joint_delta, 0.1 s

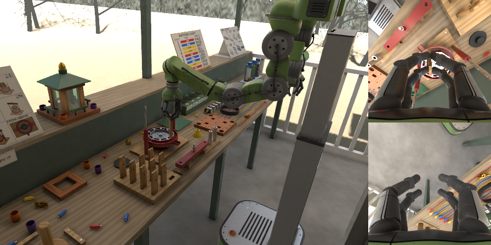R joints 85 -21 67 64 124 142 -5, 112 -584 202, 0 0 -100, 72 69 0, 35, tips 18 -26 147, 18 26 147, -18 26 147, -18 -26 147. L joints 13 -7 63 59 116 152 -28, 498 298 235, -1 1 -100, 66 75 0, 0, tips 18 7 146, 18 -6 145, -18 -8 147, -18 12 146. Torso joints 803. Base. Camera -179 1259 785, 48 -76 -44, -83 -55 5

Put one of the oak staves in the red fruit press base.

R500499505498497505496501t500499500i500500500m500500500r500499500 L436564477460507496689500t500498499i500503499m500505498r500495498 T498 B500500500
